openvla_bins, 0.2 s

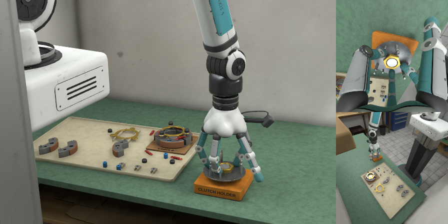R 134 126 1338, 2 93 36, -91 17 -39, 47, tips 0 -33 146, 99 -32 140, 17 25 145, -19 26 146, -94 -30 143. Base. Camera 667, -2 -93 -37

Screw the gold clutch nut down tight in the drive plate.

128 128 128 128 128 128 70 128 131 128 139 125 119 126 126 128 131 126 128 113 123 117 128 128 128
